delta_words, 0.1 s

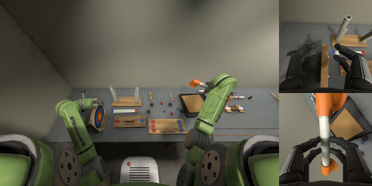R 512 515 448, 43 74 52, -47 67 -57, 18, tips 18 -17 146, 18 17 145, -18 17 145, -18 -17 146. L -343 585 388, 0 74 67, 100 0 0, 48, tips 18 32 147, 18 -32 147, -18 -32 146, -18 32 146. Base. Head 0 52. Camera 845, 0 78 62, 100 0 0

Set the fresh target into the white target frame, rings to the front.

R left 2 up 1 tipaway 0 close 15t500537477i500450460m500451460r500551462 L left 2 down 1 tipaway 0t500500500i500499500m500500500r500500500
